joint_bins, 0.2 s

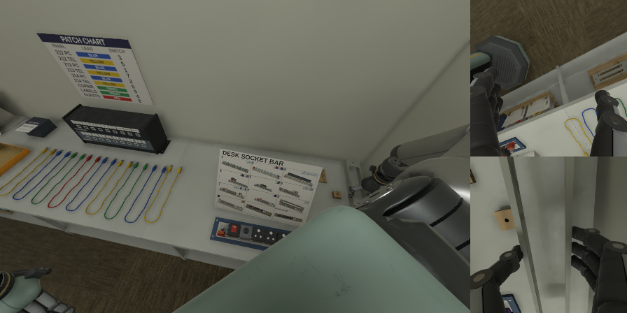R joints 11 93 -79 73 -23 19 -143, 172 -736 79, 0 0 -100, -70 -71 0, 60, tips 0 -42 145, 23 36 147, 0 36 147, -23 36 146. L joints 100 71 -124 117 -66 -7 -32, 401 380 211, -1 -1 -100, 96 26 -1, 126, tips 0 76 145, 23 -74 147, 0 -74 147, -23 -74 147. Torso joints 916. Base. Head -30 50. Camera 120 -41 839, 56 -32 -77, -50 -87 0

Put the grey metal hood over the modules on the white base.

126 150 118 173 143 108 168 92 128 128 128 128 128 128 128 128 128 128 128 128 128 128 128 128 128 128 128 255 128 128 128 128 128 128 128 128 128 128 128 128 128 128 128 128 128 128
